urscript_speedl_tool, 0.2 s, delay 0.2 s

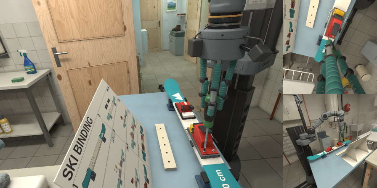R 175 233 369, 1 100 1, 40 -1 92, 31. Base. Camera 471, -3 45 89, 100 7 0

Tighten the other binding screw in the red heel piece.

speedl(in_tool([0.003, -0.001, 0.000, 0.02, 0.01, 2.13]), a=5)
rq_move(224)
set_base([0.000, 0.000, 0.00])
